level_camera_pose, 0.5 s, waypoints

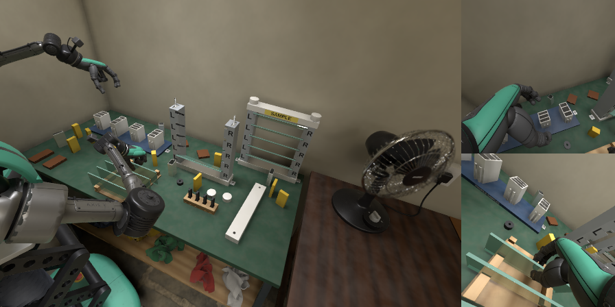R -348 667 705, 0 100 0, 40 0 92, 7, tips 15 36 125, 24 58 126, 6 59 126, -10 40 66, -22 39 60. L -478 403 904, 42 89 -15, -34 0 -94, 65, tips 15 -6 124, 24 -86 125, 6 -87 125, -10 -41 66, -22 -39 59. Base. Camera 721, 6 62 78, 99 -10 0
R413667426500600500540500592007t500500500i500500500m500500500r500500500l500500500 L381601476542589485466500406065t500500500i500500500m500500500r500500500l500500500 B500500500

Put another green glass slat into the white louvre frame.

R413667426500600500540500592000t501512496i499493498m500494498r500500498l501500498 L381601476542589485466500406066i500499500m500499500l501500500
